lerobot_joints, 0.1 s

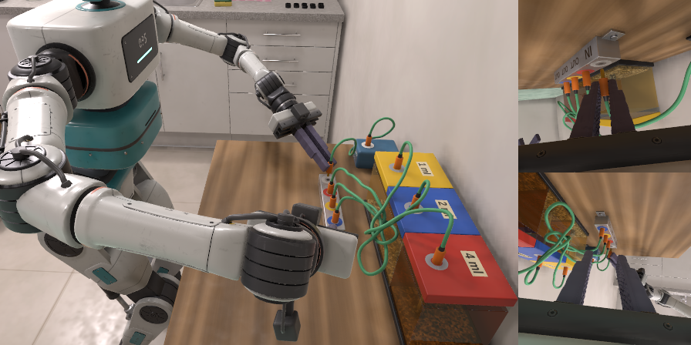R joints 91 66 -90 53 -35 89 -88, 535 -401 177, 21 79 -57, -97 26 0, 36. L joints 62 31 -79 101 -145 34 -144, 581 -59 72, 59 -67 -45, 75 66 0, 12. Torso joints 312. Base. Camera 482 -857 603, -7 81 -58, 100 9 1
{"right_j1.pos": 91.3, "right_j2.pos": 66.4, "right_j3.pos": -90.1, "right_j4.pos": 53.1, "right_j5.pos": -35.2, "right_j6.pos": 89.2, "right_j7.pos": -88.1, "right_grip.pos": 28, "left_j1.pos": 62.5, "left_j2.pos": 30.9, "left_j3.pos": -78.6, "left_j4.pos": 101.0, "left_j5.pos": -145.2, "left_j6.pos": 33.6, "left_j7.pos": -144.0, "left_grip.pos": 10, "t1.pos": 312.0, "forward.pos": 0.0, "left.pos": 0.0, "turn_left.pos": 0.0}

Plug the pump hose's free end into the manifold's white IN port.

{"right_j1.pos": 91.3, "right_j2.pos": 66.4, "right_j3.pos": -90.1, "right_j4.pos": 53.1, "right_j5.pos": -35.2, "right_j6.pos": 89.2, "right_j7.pos": -88.1, "right_grip.pos": 28, "left_j1.pos": 61.9, "left_j2.pos": 30.9, "left_j3.pos": -78.3, "left_j4.pos": 101.0, "left_j5.pos": -146.1, "left_j6.pos": 33.2, "left_j7.pos": -143.9, "left_grip.pos": 0, "t1.pos": 311.9, "forward.pos": 0.1, "left.pos": 0.1, "turn_left.pos": 0.0}
